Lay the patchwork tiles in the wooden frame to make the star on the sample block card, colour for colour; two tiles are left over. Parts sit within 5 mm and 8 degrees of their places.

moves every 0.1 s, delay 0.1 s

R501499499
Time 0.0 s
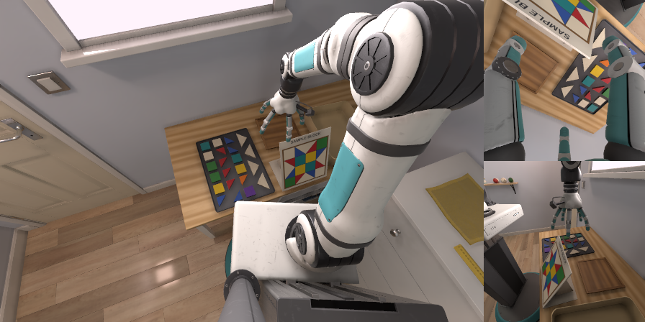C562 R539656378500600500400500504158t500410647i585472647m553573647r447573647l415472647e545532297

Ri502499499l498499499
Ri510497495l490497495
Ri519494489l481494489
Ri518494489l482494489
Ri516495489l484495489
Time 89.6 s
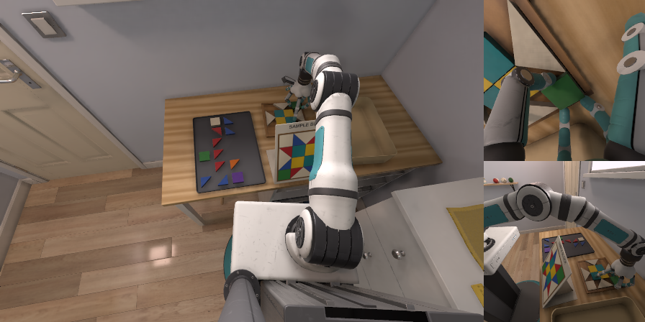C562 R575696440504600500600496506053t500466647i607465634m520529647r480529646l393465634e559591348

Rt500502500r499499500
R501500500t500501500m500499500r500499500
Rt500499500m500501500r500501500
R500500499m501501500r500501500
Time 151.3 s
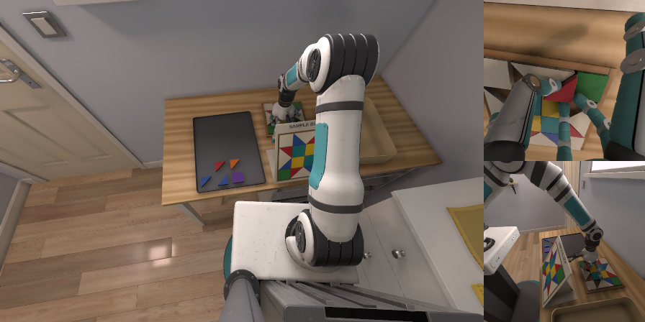C562 R549695404503600498426504567026t500479646i607465633m513517647r488517647l393465634e547560334

Rt500499500m500500499r499500500
Rm500501500
Rt500499500r498501500
Rt500499500m501502500
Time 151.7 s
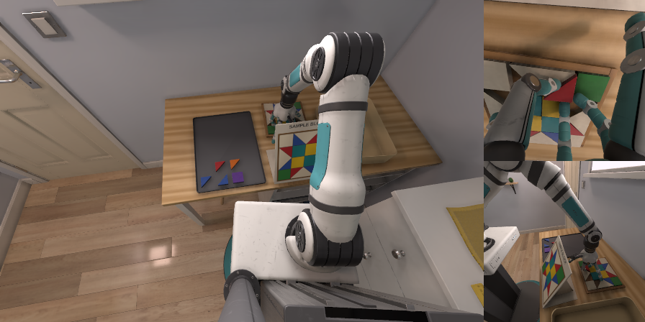C562 R549695403501600500426500567028t500477646i607465633m514517646r488517647l393465634e548559333

Rt500499500r497502500
hold
Rt500498499
Rt500498500r498502501
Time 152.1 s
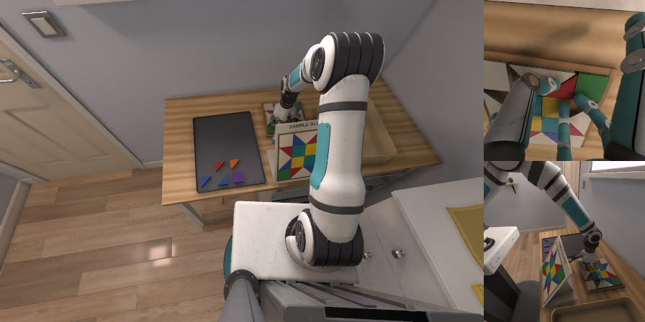C562 R549695403501600500426501567031t500476646i607465633m514519646r486518646l393465634e548559333

Rt500499500
Rt500501500
Rt500501500
R501499499
R500496499500500501500
R499492498t500500501i506498496m499500501r500501501l494498495
R496490496t500501500i505499496m499500500r502499499l495498496
R489490493i502500499l498499498
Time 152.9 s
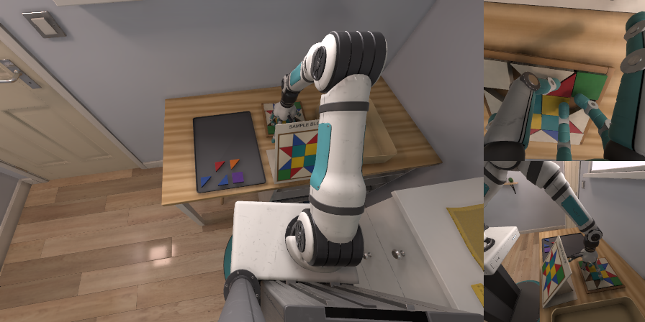C562 R549694403500600500426500567032t500476646i608465633m514519646r485519647l392465633e548558332

R477491486i502500498l498499498
R466492480500499500500t500501500i499500501m499499500r501499500l500500499
R457494474500498500500i498500502r501499500l502501501
R452494469t500501500i497501503l503501503
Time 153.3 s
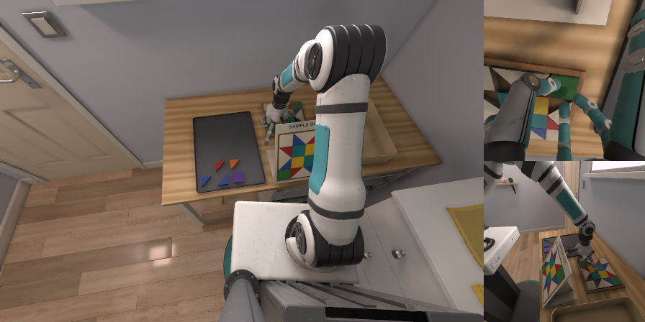C562 R537690397500600500425500566029t500477646i611464630m513519646r487518646l389464630e543553328

R451495466500499500500i502499499r500500501l498500498
R451496465500498500500
R452497464i503499497
R453497463499498501500l498499498
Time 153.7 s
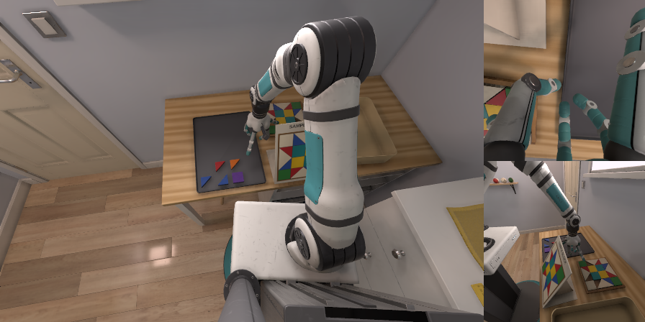C562 R515688383501600501423500564028t500478646i612463630m513518646r487518647l390465632e533548320

R454498461l498499498
R455499461500499501500i503499498r500500499
R455500460500498501500l496499496
R456501460i502500498
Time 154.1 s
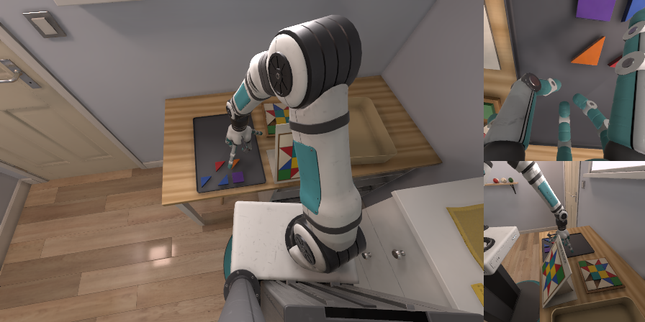C562 R495688367501600501422500563028t500478646i611464630m513518646r487518647l391465632e524544313

R456502459i501500499
R457502459500498501500
R457503458l498499497
R458504459499498501500
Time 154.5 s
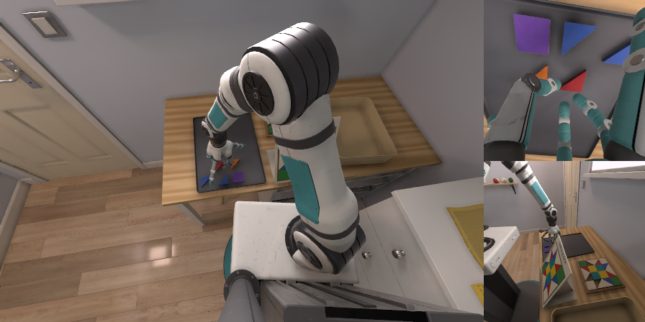C562 R476689349500600501421500561028t500478646i613463629m513518646r487518646l390465632e515543305

R462505463
R468506468l498499498
R478507477500499501500l498499498
R487507486l495498496
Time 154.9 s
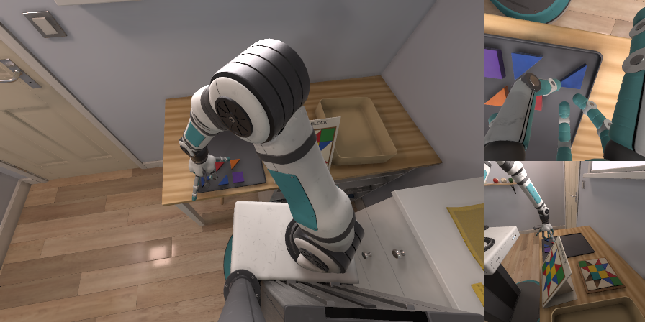C562 R461692335500600500420500560028t500478646i613463629m513518646r487518646l392465633e506544299

R494504494l497499498
Rl496499496
R501500500
Rl498499498
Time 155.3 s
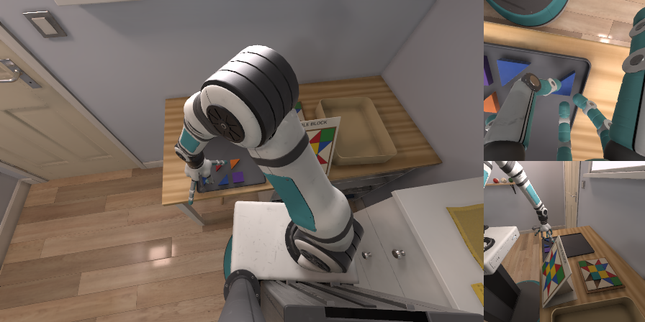C562 R458694332500600500419500559028t500478646i613463629m513518646r487518646l389464631e503546298

Rl496499496
Rl496499496
Rl498499498
R502499500l497499497
Rl497499497
Rl499500499
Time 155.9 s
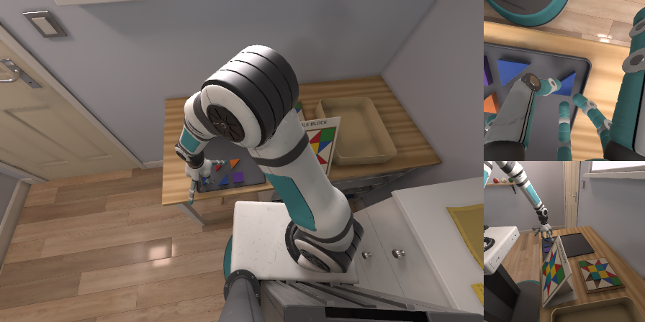C562 R458694333500600500419500559028t500478646i613463629m513518646r487518646l388464630e503546298

Rl499500499
hold
R501501499
R501505499500501500500
R501507499
R500508499500501500500
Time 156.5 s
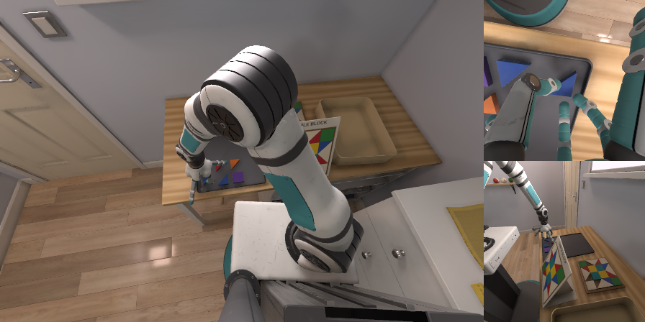C562 R458695333500600500420500560028t500478646i613463629m513518646r487518646l389464631e502546299

R500506499
R501504500
R501502500t500502500m499497500r501498500
Rt500504500m498496500r502497500
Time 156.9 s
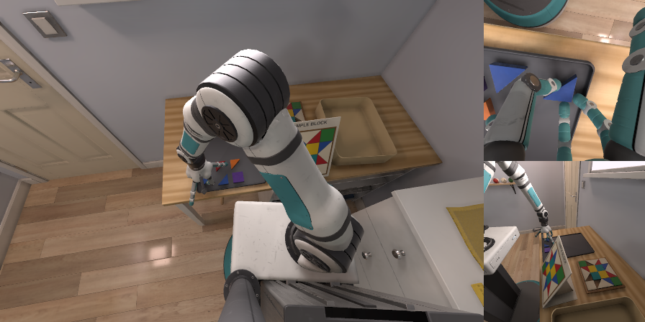C562 R458698332500600500420500560028t500478646i613463629m513518646r487518646l389464631e501548300

R501500499m497496500
Rt500501499m499499499r500500499
Ri497501502r501499499l500500499
Ri496501504l501500500
hold
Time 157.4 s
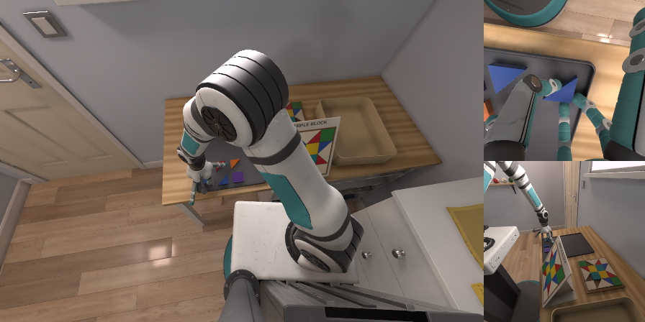C562 R458699333500600500420500560026t500479647i613463629m512517647r487517647l389464631e500549300

R500498500r501499500l499500499
R500495499
R501491499
R501487499
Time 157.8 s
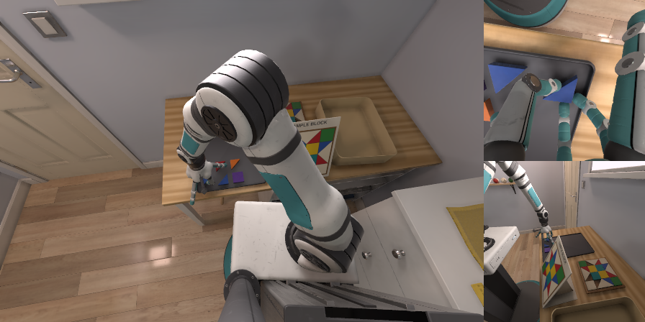C562 R458698332500600500420500560027t500479646i609464632m513517646r487517647l393466635e501548300

R503487502500502500500
R507490505500507500500
R515493513500516500500
R525494522500526500500
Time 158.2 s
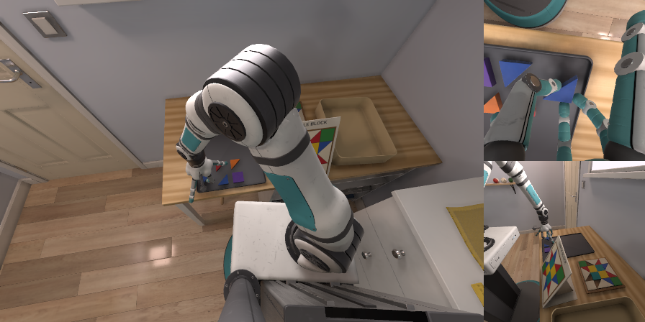C562 R459693334500600500423500564027t500479646i609464633m513517646r487517647l393466635e504545299

R534495531500536500500
R540495536500543500500
R543496539500547500500
R544496540500548499500
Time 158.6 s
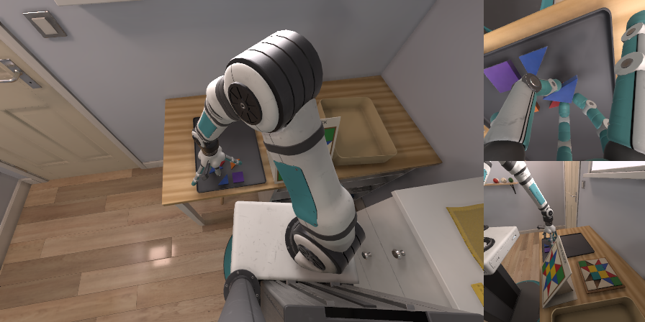C562 R472691346500600500464500593027t500479646i609464633m513517646r487517647l393466635e511544304

R544497540500548499500
R544498539501548499500
R544498539501548499500
R543498540501547500500
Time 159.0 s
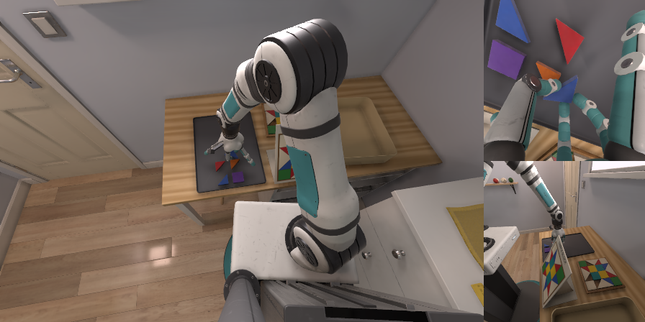C562 R491691363500600499534501594027t500479646i609464633m513517646r487517647l393466635e520545312

R544499540501548500500
R544499539500548499500
R544499539500548499500
R544501540501548499500
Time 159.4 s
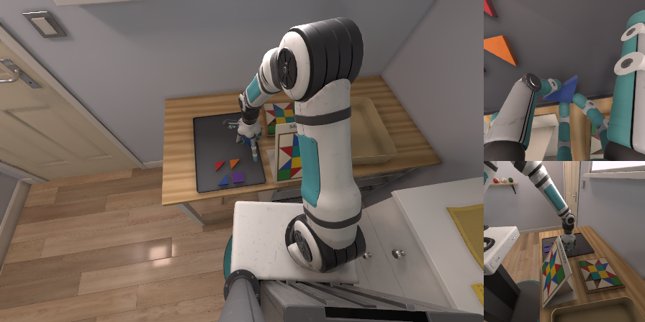C562 R510690380500600499588501548027t500479646i609464633m513517646r487517647l393466635e529548320

R544501540501548500500
R543501539501547500500
R541502537501545499500
R537503533500540499500
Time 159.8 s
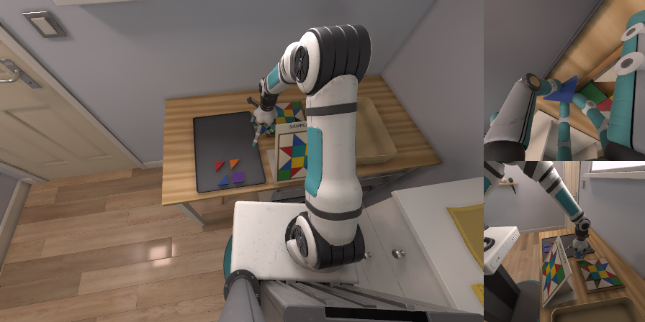C562 R528691398499600500598501478027t500479646i609464633m513517646r487517647l393466635e538554328

R528504525500531500500
R518504516501520500500
R510503508501511499500
hold
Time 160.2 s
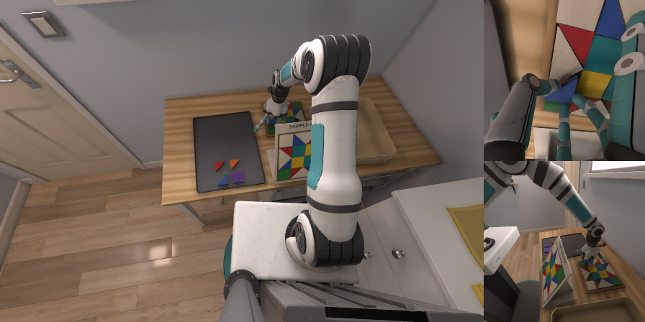C562 R541693409499600499577500436027t500479646i609464633m513517646r487517647l393466635e544561334

hold
hold
hold
R501500499503498503500
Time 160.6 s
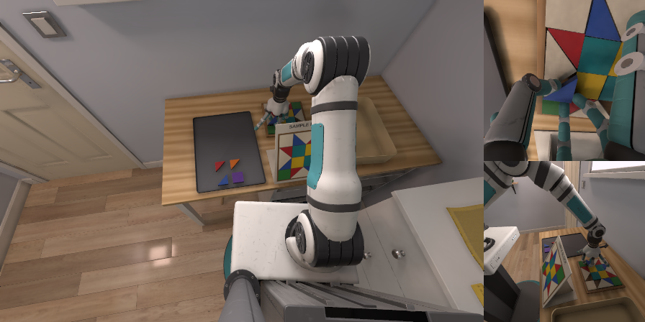C562 R542694410500600500574500433027t500479646i609464633m513517646r487517647l393466635e544562335

R502501499506497506500
R503501498506498507500
R502501498505499506500
R502501497
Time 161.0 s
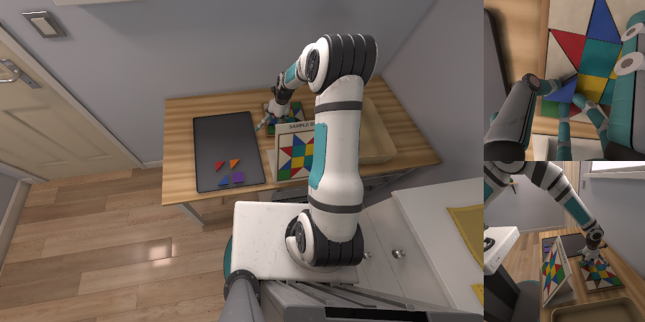C562 R542694410494600506576509436027t500479646i609464633m513517646r487517647l393466635e547560334

R503500497
R502500498498500498500
R500500500496500496500
R499501501495500494500
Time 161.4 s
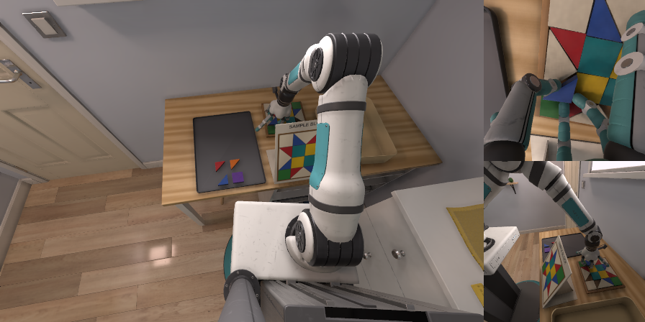C562 R542695409492599507576511436026t500479646i609464633m513517646r487517647l393466635e547560333

R499501501495500494500t500501500l498499498
R499500501497500496500t500501500m499500500l499500499
R500500500499500498500t500499500m500501500r499500500l499500500
Rm501501500r499501500
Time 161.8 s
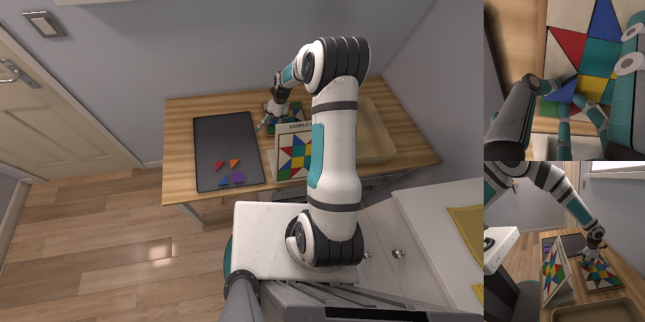C562 R542695410500600500577501436027t500478646i609464633m513517646r488517647l394466635e545562335

Rt500499500m501501500
Rt500499500m501502500r499502500l499500500
Rt500498500m501502500l502500502
Rr498502500l502500501
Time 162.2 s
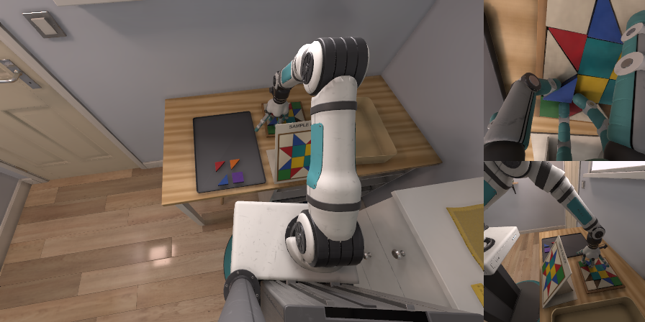C562 R542695410500600500577500436028t500478646i609464633m513518646r487517646l393466635e544563335

Rt500498500m501501500l501500500
Rl498500499
Rl500500501
R501498499r500501501
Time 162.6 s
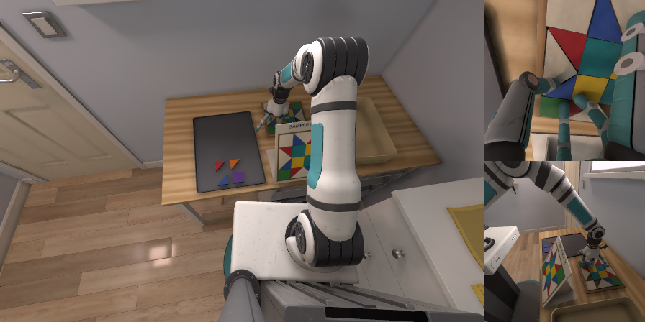C562 R542695410500600500577500436032t500476646i609464633m514519646r486519646l395466635e544563335

R501496499l501500501
R500492498t500500501i504499496m499500501r501500501l493497493
R497490494t500501500m499500500r501499499l492497493
R492489488500499500500i502499498m499499500r501498499l494498495
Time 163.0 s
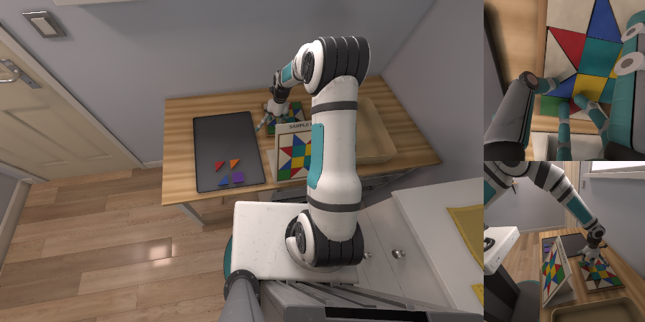C562 R542694410500600500577500436033t500475646i609464632m514519646r486520647l395466636e544562335

R482490476500498500500i502499498r501499500l495498495
R473491464500497500500t500501500i499500501r501499500l498499498
R467493454500497500500i497501503m499499500l500500499
R463494449499497501500i501500499m500500501r499500500l499500499
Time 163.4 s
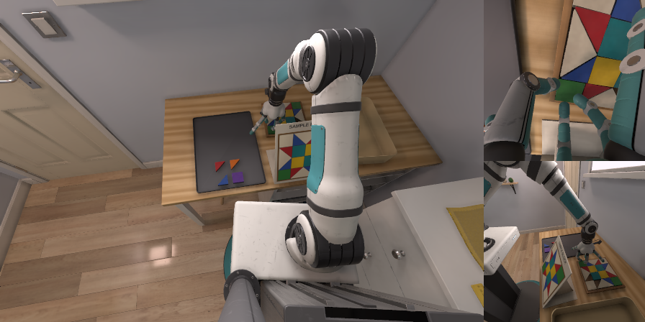C562 R534690400500600501578500438030t500476646i612463630m513519646r487518647l388464630e541554328

R461496446499496501500i501500499r499500500
R460497446500496500500
R460498446500496500500i503499497m500500499
R460499446499496501500i503499497m500500499
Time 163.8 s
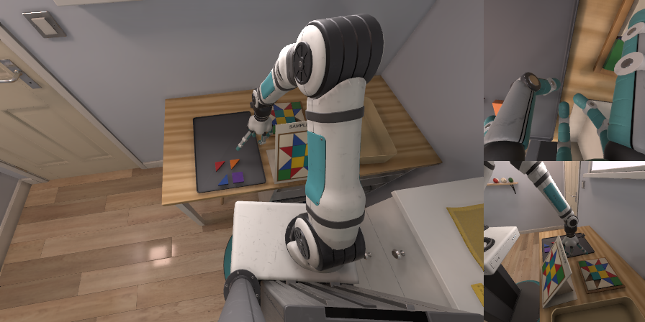C562 R517689378500600501581500442030t500477646i610464631m513519647r486518647l387463629e533545317

R461500446499496501500r501500500
R461502446499496500500
R460503446499496500500
R461504447500496501500
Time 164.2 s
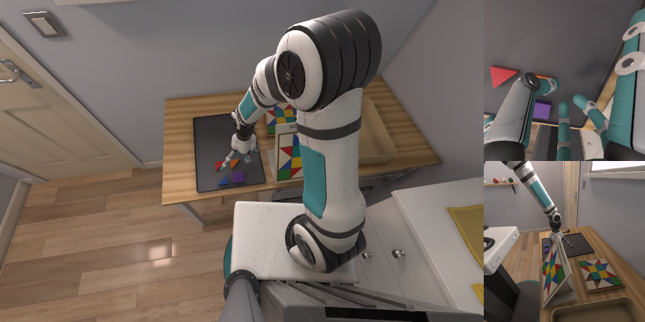C562 R500689356501600500585500447030t500477646i611464631m513519646r487518647l387463629e525540307

R465505452500497501500
R470506459499497501500
R478508472
R488509483
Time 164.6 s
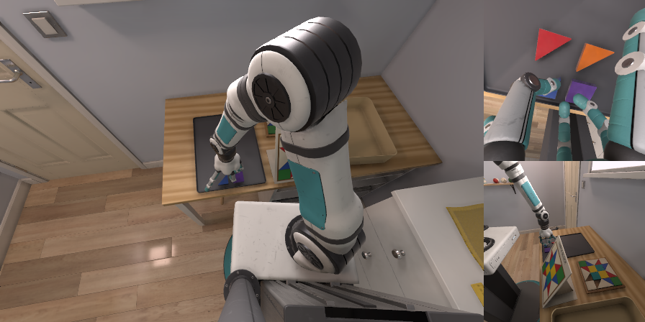C562 R484691335501600501588500452030t500477646i611464631m513519646r487518646l387463629e516539299

R495506492
hold
hold
hold
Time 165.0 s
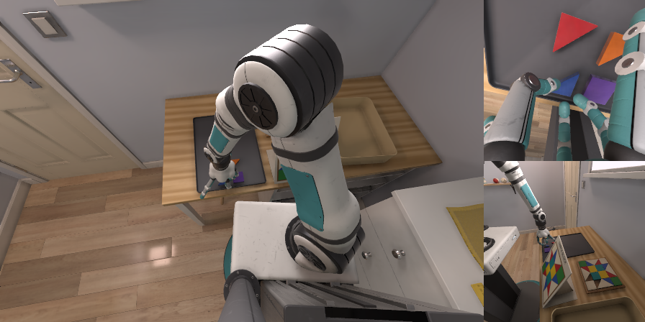C562 R481694331500600500588500452030t500477646i611464631m513519646r487518646l387463629e513540298

R506494499499497497500t500498500m501502500r498502500
R512490498497495493500
R518491496495492488500
R523496495494489484500
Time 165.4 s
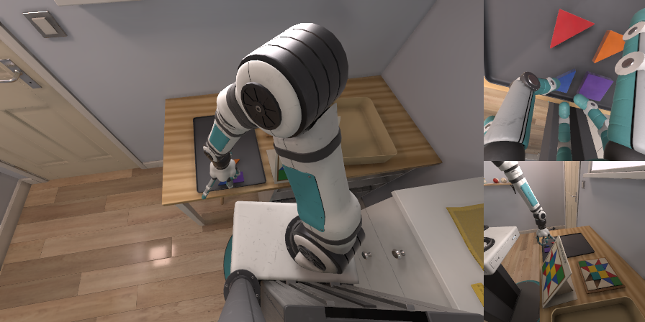C562 R483692330505600498589495455032t500476646i611464631m514520646r486519646l387463629e514539298

R521501496494490486500
R515506497495494490500
R508510499498497494500
R503511499
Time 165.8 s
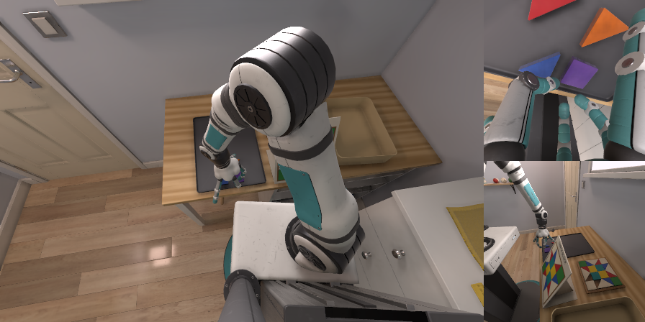C562 R491692329523597492592476468034t500475646i611464631m514520646r485520647l387463629e511542300

R501509499
R500507499
R499504500
R496500500
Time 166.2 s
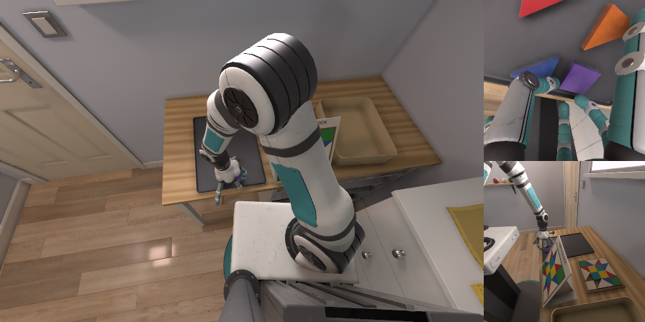C562 R493697329527596491591472470034t500475646i611464631m514520646r485520647l387463629e508545302

R493499501t500499501
R492499501
R493499501
R495499500
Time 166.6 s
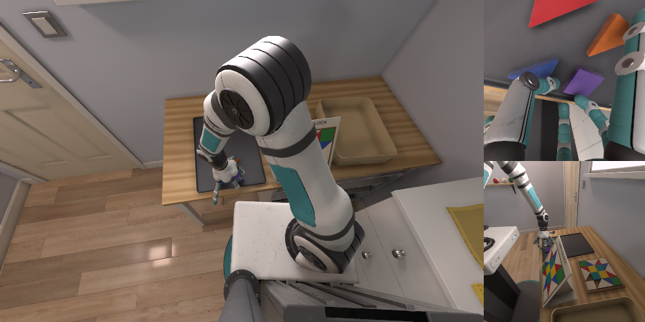C562 R490697329527596492591472469034t500475647i611464631m514520646r485520647l387463629e507546303

R499497500
R502494499
R503491499
R501489499500500501500t500501500i501500498m500499500r501499500
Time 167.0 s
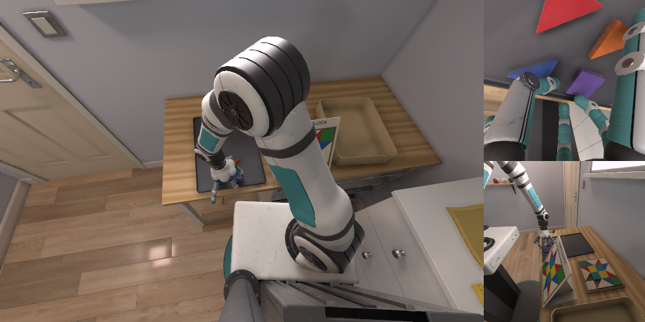C562 R489696329527596492591472469034t500475647i611464631m514520646r485520647l387463629e507545302

R496492500501502504500t500504498i501500499m499498499r502498499l501500501
R491497501503505507500t500501500m500499500r501499500l499500500
R484501503506508512500
R479502503507510516500i504499496
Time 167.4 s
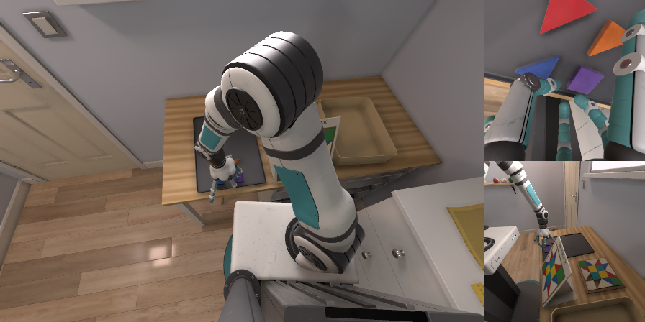C562 R486693330521598493591478466031t500477646i610465632m514519646r486519646l387463629e509543300

R481501503506509514500
R487500502504507510500
R494499501502504506500
R499499500i502499497
